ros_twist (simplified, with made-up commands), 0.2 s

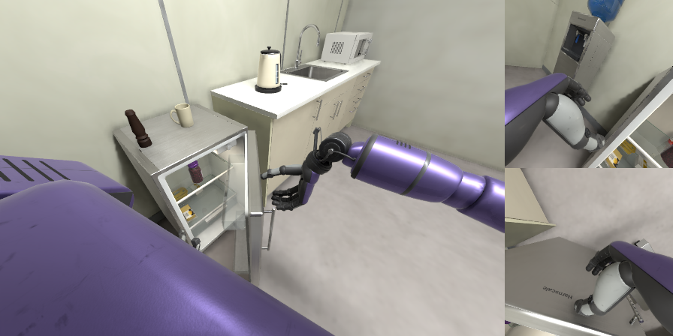R 656 214 804, -20 86 -46, 13 -45 -89, 102, tips 25 18 218, 37 146 220, 7 146 219, -22 146 213, -48 150 191. L 271 562 658, 58 68 -45, 73 -68 -9, 119, tips 26 -9 217, 37 -154 219, 7 -155 219, -22 -156 213, -48 -158 190. Camera 147 40 1387, 66 36 -66, 47 -88 -1

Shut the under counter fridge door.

right_twist: {linear: {x: -0.129, y: 0.191, z: -0.008}, angular: {x: 0.22, y: 0.08, z: -0.16}}
right_gripper: {position: 0.103}
right_thumb: {thumb_x: 0.000, thumb_y: 0.000, thumb_z: 0.000}
right_index: {index_x: 0.000, index_y: 0.000, index_z: 0.000}
right_middle: {middle_x: 0.000, middle_y: 0.000, middle_z: 0.000}
right_ring: {ring_x: 0.000, ring_y: 0.000, ring_z: 0.000}
right_little: {little_x: 0.000, little_y: 0.000, little_z: 0.000}
left_twist: {linear: {x: -0.154, y: 0.024, z: -0.008}, angular: {x: -0.06, y: 0.10, z: 0.05}}
left_gripper: {position: 0.120}
left_thumb: {thumb_x: 0.000, thumb_y: 0.000, thumb_z: 0.000}
left_index: {index_x: 0.000, index_y: 0.000, index_z: 0.000}
left_middle: {middle_x: 0.000, middle_y: 0.000, middle_z: 0.000}
left_ring: {ring_x: 0.000, ring_y: 0.000, ring_z: 0.000}
left_little: {little_x: 0.000, little_y: 0.000, little_z: 0.000}
